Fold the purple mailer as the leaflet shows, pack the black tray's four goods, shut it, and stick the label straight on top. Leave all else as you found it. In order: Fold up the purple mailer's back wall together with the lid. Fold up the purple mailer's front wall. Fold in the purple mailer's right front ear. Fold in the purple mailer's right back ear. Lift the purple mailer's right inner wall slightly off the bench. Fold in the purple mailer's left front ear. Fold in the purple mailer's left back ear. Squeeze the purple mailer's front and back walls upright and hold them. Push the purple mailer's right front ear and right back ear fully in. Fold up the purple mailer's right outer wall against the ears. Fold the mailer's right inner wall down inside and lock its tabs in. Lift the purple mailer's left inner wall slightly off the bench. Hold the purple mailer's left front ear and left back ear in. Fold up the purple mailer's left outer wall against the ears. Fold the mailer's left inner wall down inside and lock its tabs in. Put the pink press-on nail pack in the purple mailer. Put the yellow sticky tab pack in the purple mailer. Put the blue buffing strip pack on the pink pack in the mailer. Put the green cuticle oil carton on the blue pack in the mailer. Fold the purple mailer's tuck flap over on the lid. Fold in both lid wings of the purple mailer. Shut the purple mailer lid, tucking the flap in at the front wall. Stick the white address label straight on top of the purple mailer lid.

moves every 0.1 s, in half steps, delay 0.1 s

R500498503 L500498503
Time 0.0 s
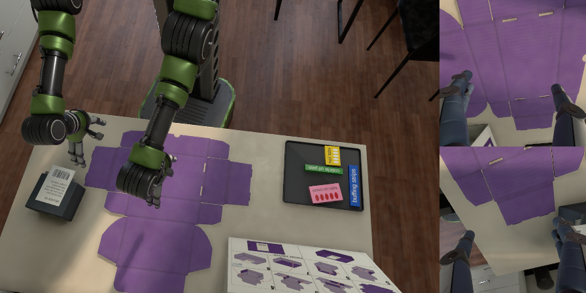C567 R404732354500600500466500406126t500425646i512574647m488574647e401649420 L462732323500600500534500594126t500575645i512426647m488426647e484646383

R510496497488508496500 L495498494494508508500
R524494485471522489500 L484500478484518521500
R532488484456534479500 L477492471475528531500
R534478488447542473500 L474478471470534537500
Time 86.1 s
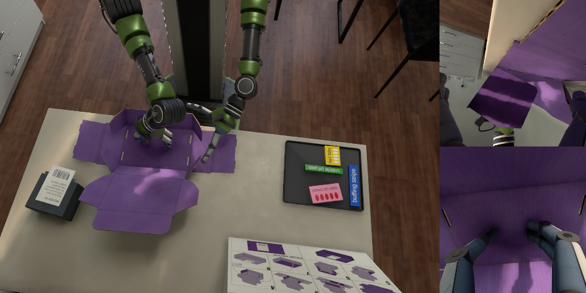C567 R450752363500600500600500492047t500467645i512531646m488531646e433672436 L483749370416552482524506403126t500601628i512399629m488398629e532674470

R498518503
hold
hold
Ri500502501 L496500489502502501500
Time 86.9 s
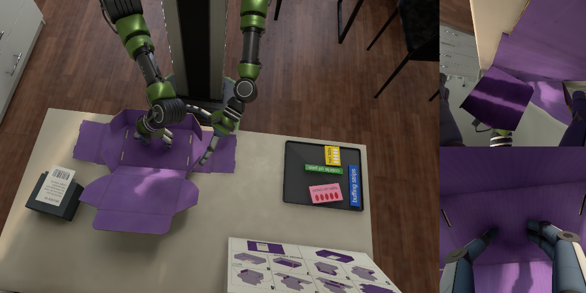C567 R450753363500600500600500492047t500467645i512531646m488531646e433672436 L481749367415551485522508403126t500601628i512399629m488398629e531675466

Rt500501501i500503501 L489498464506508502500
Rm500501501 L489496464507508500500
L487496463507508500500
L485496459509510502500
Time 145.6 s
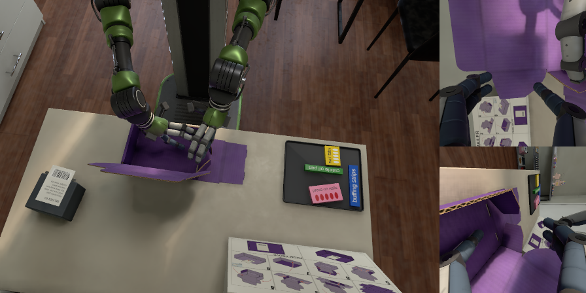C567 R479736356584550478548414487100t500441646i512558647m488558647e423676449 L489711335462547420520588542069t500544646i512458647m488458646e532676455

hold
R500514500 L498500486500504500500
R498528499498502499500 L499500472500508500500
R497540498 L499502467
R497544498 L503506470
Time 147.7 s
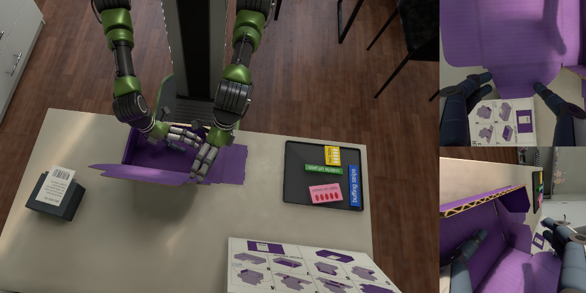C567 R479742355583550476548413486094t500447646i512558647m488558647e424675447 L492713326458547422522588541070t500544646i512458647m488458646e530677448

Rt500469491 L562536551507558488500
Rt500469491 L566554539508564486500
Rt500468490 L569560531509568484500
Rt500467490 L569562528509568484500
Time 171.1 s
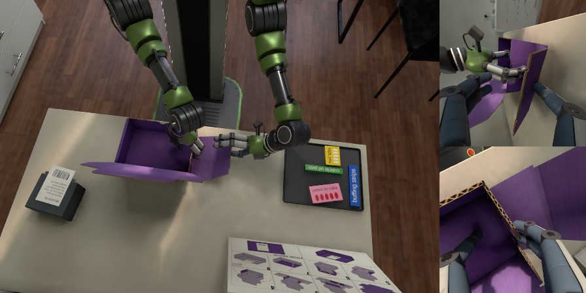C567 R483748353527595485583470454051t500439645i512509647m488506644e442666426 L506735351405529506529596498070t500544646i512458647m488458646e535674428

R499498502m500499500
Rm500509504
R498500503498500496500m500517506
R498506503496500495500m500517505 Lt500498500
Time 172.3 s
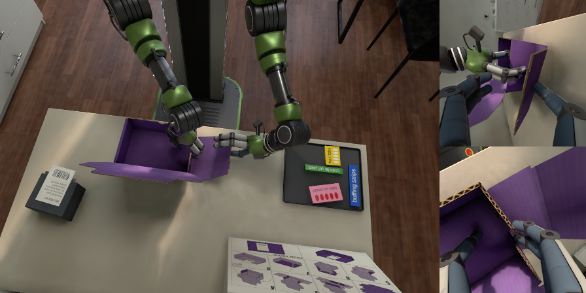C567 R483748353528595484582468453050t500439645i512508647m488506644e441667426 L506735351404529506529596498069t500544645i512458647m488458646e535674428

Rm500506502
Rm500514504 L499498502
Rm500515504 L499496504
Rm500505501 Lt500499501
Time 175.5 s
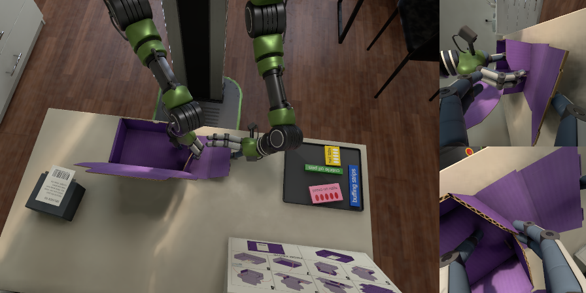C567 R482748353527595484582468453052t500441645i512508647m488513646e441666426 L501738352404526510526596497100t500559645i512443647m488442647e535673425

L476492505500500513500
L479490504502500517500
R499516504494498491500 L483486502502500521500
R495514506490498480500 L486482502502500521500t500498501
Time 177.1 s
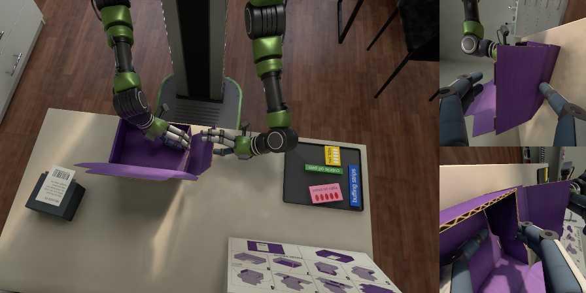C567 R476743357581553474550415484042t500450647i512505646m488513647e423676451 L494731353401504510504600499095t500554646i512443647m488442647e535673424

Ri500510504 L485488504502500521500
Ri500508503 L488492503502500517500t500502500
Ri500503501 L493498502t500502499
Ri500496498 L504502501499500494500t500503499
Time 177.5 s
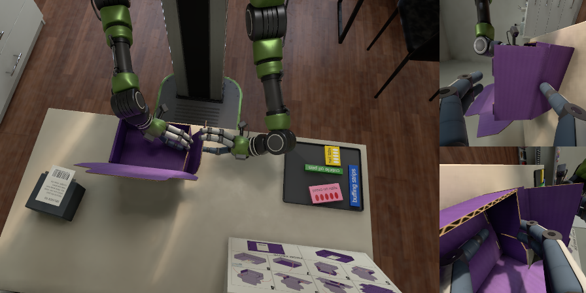C567 R476743357582551473548414485047t500450647i512515650m488514646e423676451 L492730353401494510494600501097t500557646i512443647m488442647e535672422

Ri500494497m500499500 L513508500497500480500
Ri500493497 L517516498495500469500t500502500
Ri500491496 L517524498496500465500
Ri500489495 L514532498497500460500
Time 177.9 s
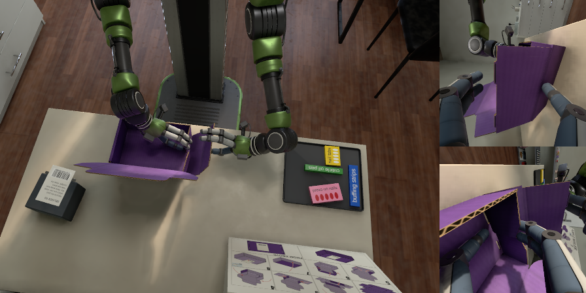C567 R476743357582550473548414485044t500450647i512509647m488513646e423676451 L494732353401508510508600499100t500560645i512443647m488442647e534673425

Ri500489495 L511534498497500460500
Ri500493497 L508526499497500470500
Ri500499501 L504516501
Ri500507505
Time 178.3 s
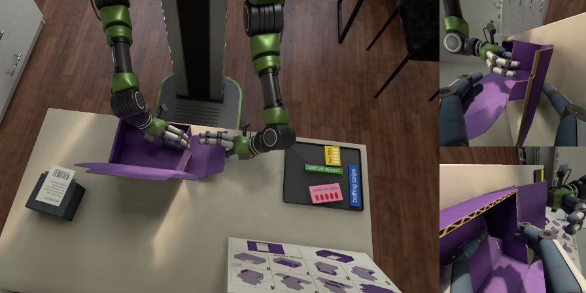C567 R476743357582550473548414485039t500450647i512501643m488513646e423676451 L495737353404525510525597498100t500560646i512443647m488442647e533674427

hold
hold
Ri500503499
Ri500503498
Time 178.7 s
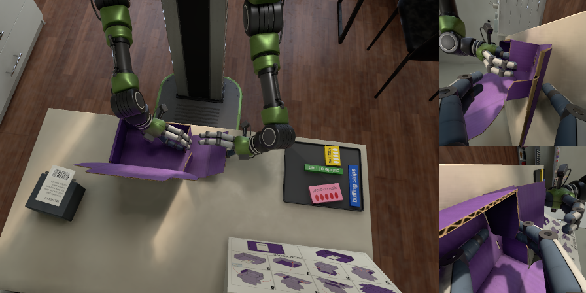C567 R476743357582550473548414485043t500450647i512508647m488513646e423676451 L495737353404526510526597497100t500559646i512443647m488442647e533674427

Ri500505498
Ri500503498 L502500501
Ri500500499 L503500500
Ri500496500
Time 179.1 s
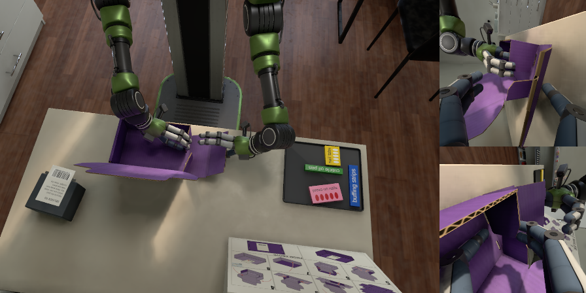C567 R476743357582550473548414485045t500450647i512512645m488513646e423676451 L496737353404526510526597497100t500559646i512443647m488442647e533674427

Ri500492501
Ri500492501
Ri500492500
Ri500494500
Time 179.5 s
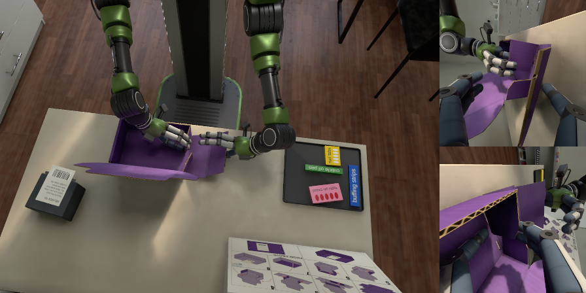C567 R476743357582550473548414485042t500450647i512505647m488513646e423676451 L496737353404526510526597497100t500559646i512443647m488442647e533674427

Ri500497499
Ri500502499
Rt500491499i500505499
R506500505t500496500i500502500
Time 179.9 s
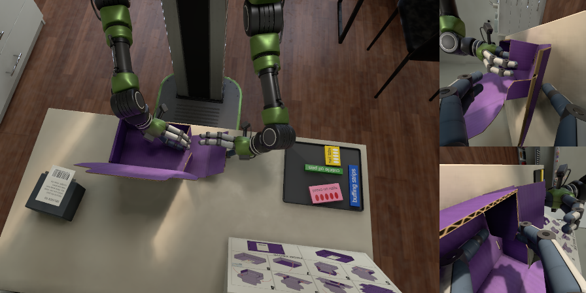C567 R476743357582550473548414485042t500451647i512506646m488513646e423676451 L496737353404526510526597497100t500559646i512443647m488442647e533674427

R509488504t500499500i500499501
R512472504t500498500i500499501m500502500
R508454503t500497500i500501500m500504500
R500438503t500496500i500503500m500505500
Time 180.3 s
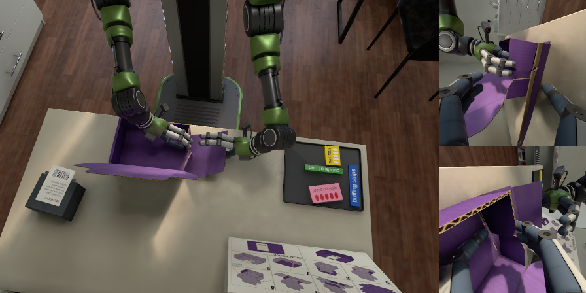C567 R478740357582550474548413485044t500449647i512506647m488514646e423676452 L496737352404526510525597498100t500559646i512443647m488442647e533674427

R492428504t500489500i500514500m500516500
R463450500504512505500t500489499i500520499m500524500
R426488495511530516500t500493498i500526499m500524500
R396524492517546525500t500499499i500525500 L499500502
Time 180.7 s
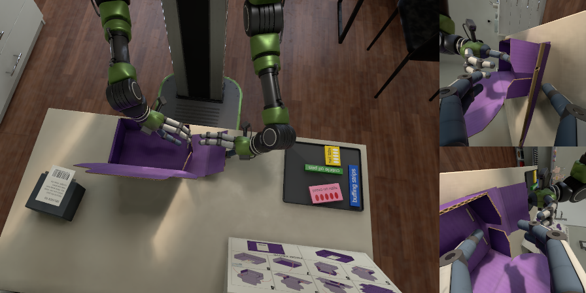C567 R473732357580553470549415481074t500438646i512524647m488535647e422676455 L496737353404526510525597497100t500559646i512443647m488442647e533674427

R382542492519554529500t500504499i500519500
R382546492519554529500t500505500
R392544494517550528500t500506500
R411536496513542522500t500506500
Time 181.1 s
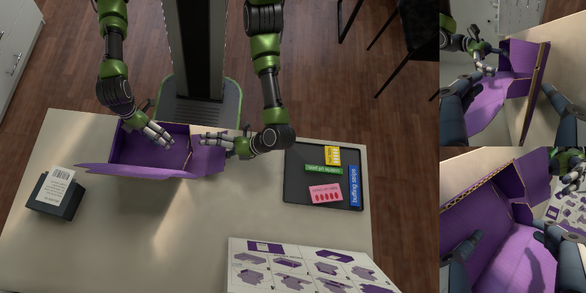C567 R454739355560567456552426458082t500443646i512542647m488542646e421676458 L496737353404526510526597497100t500559646i512443647m488442647e533674427

R431528496511534518500t500507500
R454528498506522512500t500507500i500501500
R474532498t500507500
R489536502t500507500
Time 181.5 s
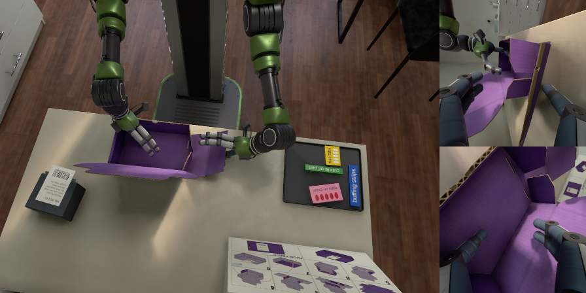C567 R445744354547573451551432447075t500451646i512542647m488542646e421676457 L496737353404526510526597498100t500559646i512443647m488442647e533674427

R496534502
R500526503t500502500
R502520501500500500500
Rt500494501
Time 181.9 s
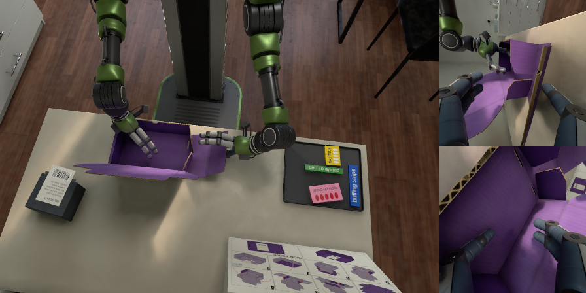C567 R444747355546574451551433446063t500463645i512543647m488542646e421676456 L496737353404526510526597497100t500559646i512443647m488442647e533674427

Rt500491501
Rt500489501
Rt500486501
Rt500484501
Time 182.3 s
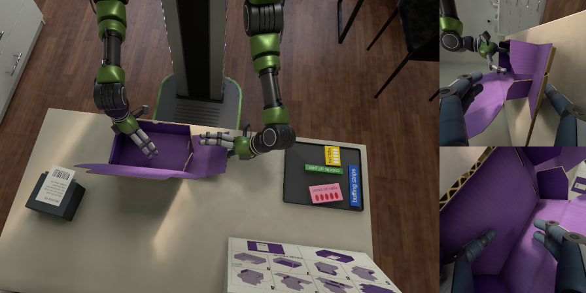C567 R444747354546574451551433446061t500464645i512543647m488542646e421676456 L496738353404526510525597498100t500560646i512443647m488442647e533674427

Rt500483501
Rt500481501
Rt500480501 Lt500499500
R501514506t500478500
R501520506t500477500
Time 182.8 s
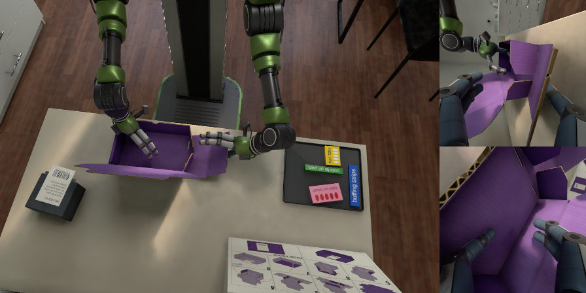C567 R445747354546574451551433446063t500463645i512543647m488542646e421676456 L496737353404526510525597497100t500560646i512443647m488442647e533674427

R501524506t500476499 L497500500
R501526506t500475499 L490502503498494499500
Rt500473499 L484504505500492500500
Rt500471499 L478502506500492503500
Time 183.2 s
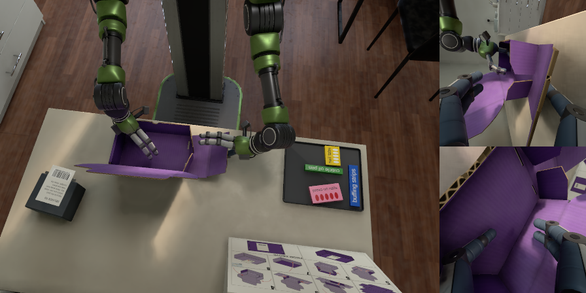C567 R444747354546574451551433446061t500464645i512543647m488542646e421676456 L495738353404526507526597498100t500560645i512443647m488442647e533674428

Rt500469499 L476498505501494508500t500498500
Rt500467498 L480490503500498513500t500498500
Rt500466498 L486484499501498516500
Rt500465497 L488476499501500518500
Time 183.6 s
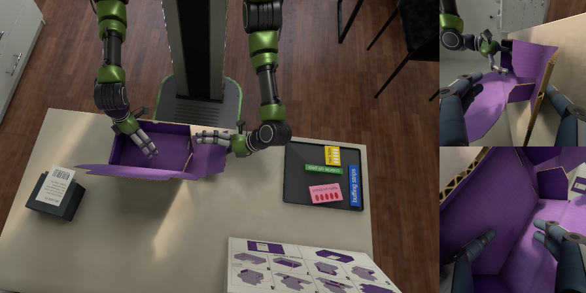C567 R444747354546574451551433446062t500464645i512543647m488542646e421676455 L492737354402521506521598498101t500560645i512443647m488442647e533674429

Rt500464497 L490474500501500518500
L490478500t500496501
Rt500464496 Lt500492502
Rt500463496 Lt500488503
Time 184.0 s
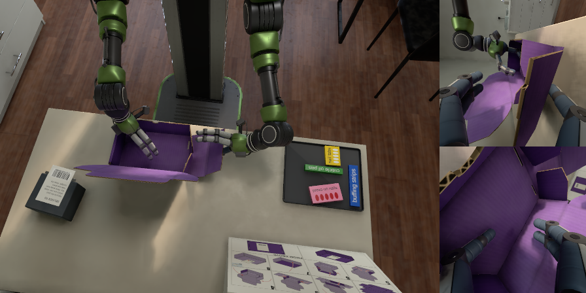C567 R445747354545575451551433446063t500462645i512543647m488542646e421676455 L492734354401514506514599499108t500568643i512443647m488442647e533674429

Lt500486503
Rt500463495 Lt500484503
Lt500482504
Rt500463495 Lt500480504
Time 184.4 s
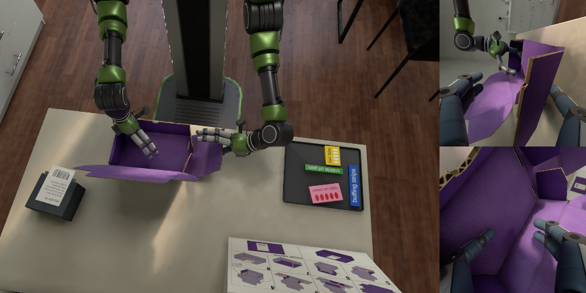C567 R445747353546574451551433446065t500461645i512543647m488542646e421676455 L492734354401514506514599499108t500567643i512443647m488442647e533674429

Rt500463495 L493496500t500479504
Rt500463495 L500508500500500500500t500487501
L508520499499500494500
R498526509 L520524497500500493500t500497500
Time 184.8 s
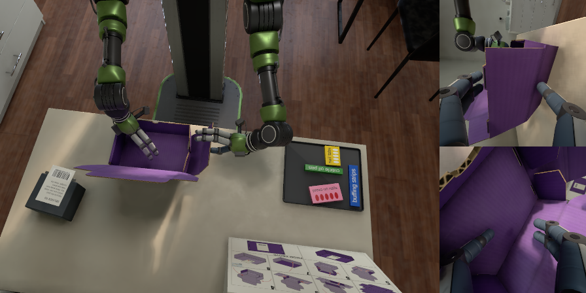C567 R445747353546574451551433446065t500461645i512543647m488542646e421676455 L492734354401514506514599499089t500549647i512443647m488442647e533674429

R498522509 L530524497499500492500t500501500
R501520508 L541518495t500504500
R506520509 L554514495t500506500
R516520509 L565508493t500507499
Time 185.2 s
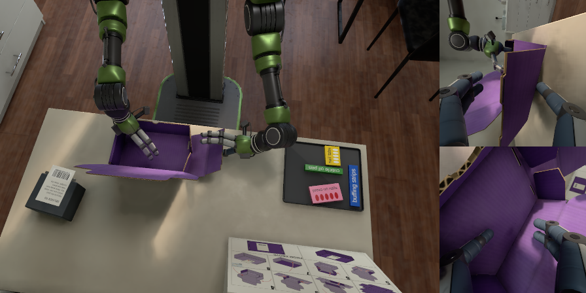C567 R445746353546574451551433446067t500458644i512543647m488542646e421676455 L498737353402517506517599498092t500552647i512443647m488442647e534674427

R528522509 L575506493501500498500t500507499
R541522508 L573502492
R553526509t500469496 L568502493t500503499
R553528509t500472496 L554500495
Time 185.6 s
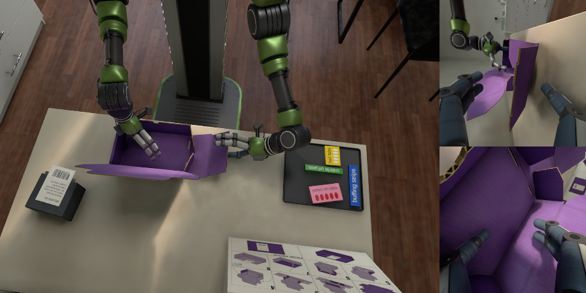C567 R448745352544575451553434447075t500451644i512543647m488542646e421676454 L509738352402517506517598499099t500558646i512443647m488442647e538672423

R548530509t500476497 L538500496
R538532509t500478498 L522500497
Rt500481499
Rt500482499
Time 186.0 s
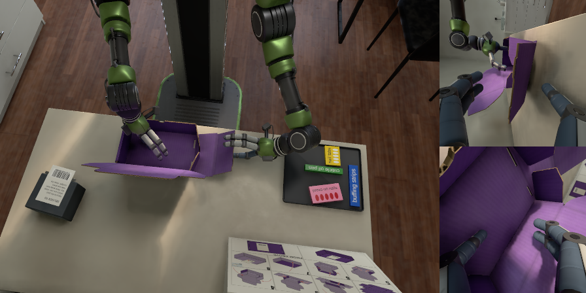C567 R453745353543576452554436446077t500448644i512543647m488542646e422676453 L514738352402518506517598499099t500559645i512443647m488442647e540672421

Rt500484500
Rt500484500
Rt500485500
Rt500484500
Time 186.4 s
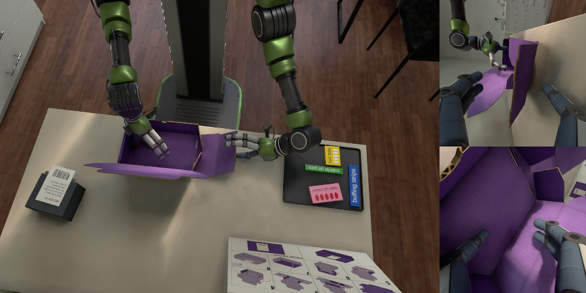C567 R454745353544576452554435446073t500453645i512543647m488542646e422676453 L514738352402518506518598499099t500559645i512443647m488442647e540672421

Rt500484500
hold
L500502497
Rt500481499
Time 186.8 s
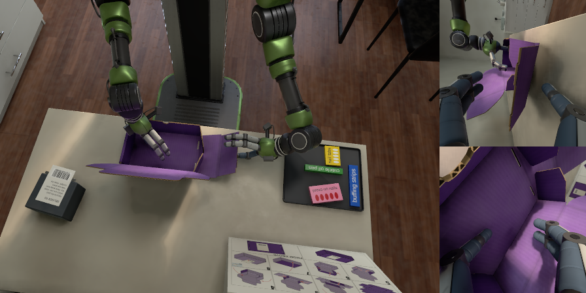C567 R454746353544576452553435446069t500457646i512543647m488542646e422676453 L514738352402518506518598499099t500559645i512443647m488442647e540672421

L500502497
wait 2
R508504503t500477498i500503500m500503500
R509482502t500467495i500512500m500512500
R510460500t500461493i500515500m500515500
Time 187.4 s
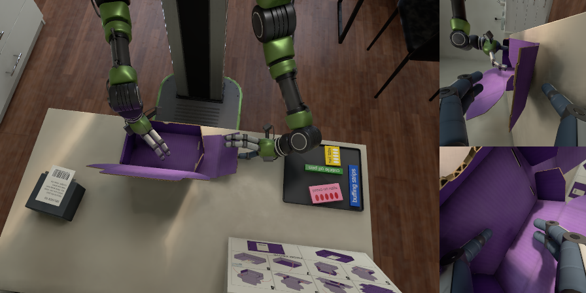C567 R455745353545575452552434446072t500454646i512544647m488544646e422676453 L514738351402518506517598499099t500559645i512443647m488442647e540672421

R511448506500496497500t500465492
R536452509506480509500t500475492
R570460507513462522500t500495498
R599466504521446533500t500516505
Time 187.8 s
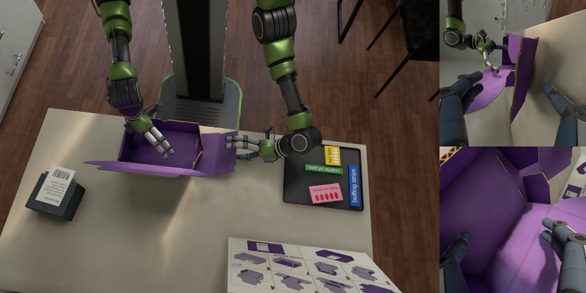C567 R458738353546577455556436448122t500418639i512557647m488557647e423676451 L514738351402518506517598499099t500559645i512443647m488442647e540672421

R618474503523440537500t500521506
R624486505523442537500t500518505
R620500509519448532500
R594518515515460524500
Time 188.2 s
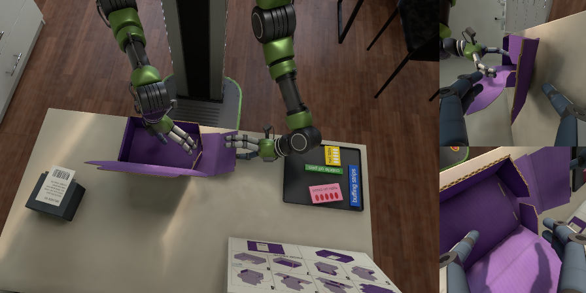C567 R476735354540589479581455463103t500438645i512558647m488557647e433672436 L514739351402518506517598499099t500559645i512443647m488442647e540672421

R563534519510472517500t500502500
R531530515506482509500
R513520510
R505508504500496503500
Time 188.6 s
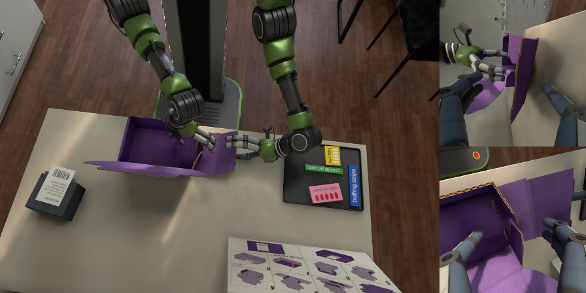C567 R486740356534594490590465474100t500441645i512558647m488557647e439669431 L514738351402517506517598499099t500559645i512443647m488442647e540672421

R500502503
hold
hold
R486508499501492498500
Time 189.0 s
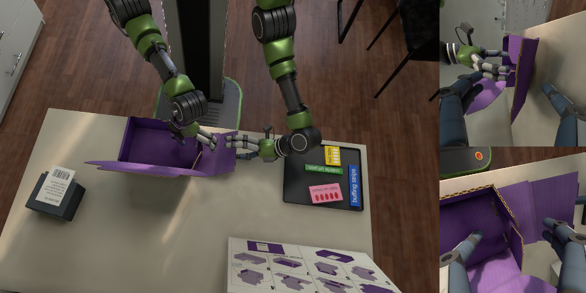C567 R486740356533594490590466475100t500441645i512558647m488557647e440669431 L514739351402517506517598499099t500559645i512443647m488442647e540672421

R478518496501484498500
R478530493500480500500
R485538494500482500500
R492546497
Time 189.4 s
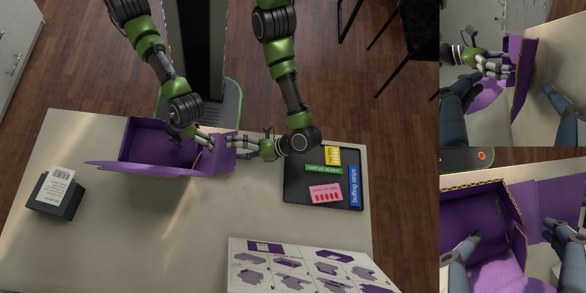C567 R484743356534594493592465482100t500441645i512558647m488557647e439668430 L514739351402517506517598499099t500559645i512443647m488442647e540672421

R496550499
R499538502
hold
R499526502
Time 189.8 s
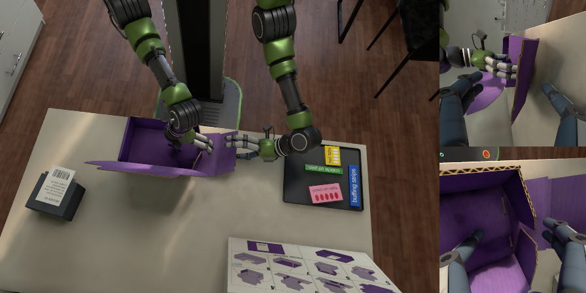C567 R483748355532595494593467484098t500442645i512558647m488557647e441667427 L514738352402517506517598499099t500559645i512443647m488442647e540671421

R499524502t500498501
hold
Rt500497501
Rt500496501
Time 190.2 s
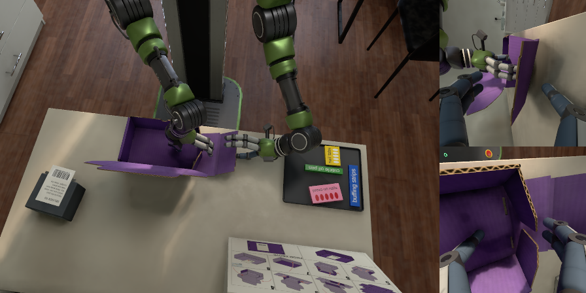C567 R483748355530595495594470484097t500443645i512558647m488557647e441667427 L514739352402517506517598499099t500559645i512443647m488442647e540671420

hold
Rt500495501i500492500m500490500
Ri500481501m500481501
Ri500483502
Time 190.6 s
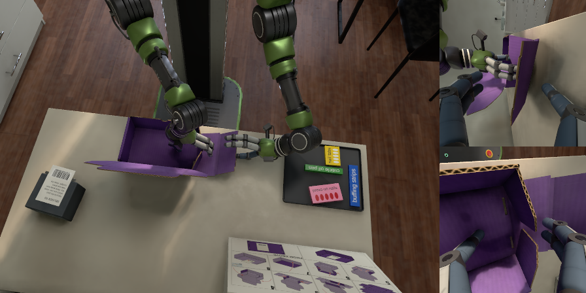C567 R483748355529595495594470484090t500443646i512551647m488549647e442667427 L514738352402517506517598499099t500559645i512443647m488442647e540671420

Rt500496500i500486501m500486501
Ri500487501m500487501
Ri500487501m500488501
Ri500487500m500488500
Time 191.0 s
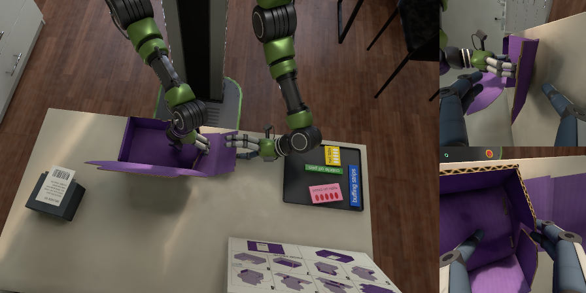C567 R483748355529595495594470484074t500442646i512533649m488533648e442667426 L514738352402517506517598499099t500559645i512443647m488442647e540671420

Ri500487500m500487500
Ri500487499m500487499
Ri500487499m500487499
Ri500487498m500487498
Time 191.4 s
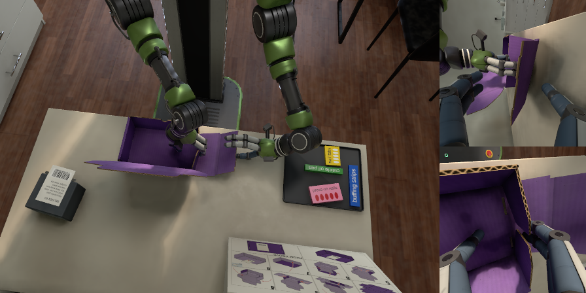C567 R483748355529595495594470484058t500442646i512518648m488517648e442667426 L514738352402517506517598499099t500559645i512443647m488442647e540671420

Ri500486497m500487497
Ri500486496m500487496
Ri500486495m500487496
Ri500489496m500492498
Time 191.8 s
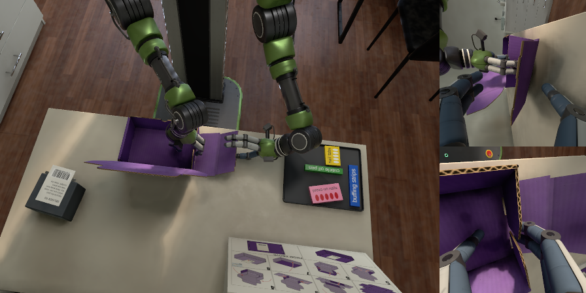C567 R483748355529595495594470484045t500442646i512504645m488505645e442667426 L514738352402517506517598499099t500559645i512443647m488442647e540671420

Ri500496499m500499501
Ri500506502m500509503
Ri500515505m500515504 L489500502
Ri500516505m500513503 L467500508500502500500
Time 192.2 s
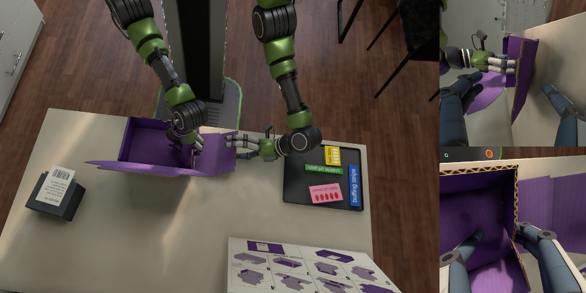C567 R483748355529595495594470484049t500442646i512506646m488510647e442667426 L514738352402517506517598499099t500559645i512443647m488442647e540671421

Ri500512503m500509501 L445500514
Ri500501500m500500499 L433498520500502503500
Ri500495498m500495498 L437496518
Ri500493498m500493498
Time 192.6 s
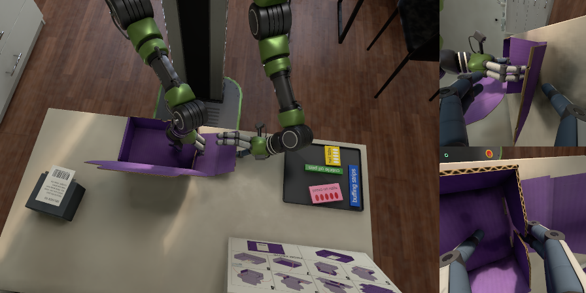C567 R483748355530595495594470484056t500442646i512515648m488516647e442667427 L505738354402517507517599499099t500559645i512443647m488442647e537673425

Ri500489496m500489497 L479498504500500503500
Ri500488496m500488497
Ri500489496m500489498
Ri500494497m500494499
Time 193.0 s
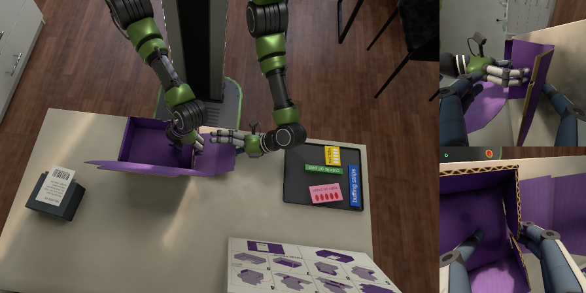C567 R483748355529595495594470484044t500442646i512503644m488504645e442667426 L503738355401515507515599499099t500559645i512443647m488442647e536673426

R498500499500500500500i500501500m500502501
Ri500509503m500511502
Ri500516505m500513502
Ri500509503
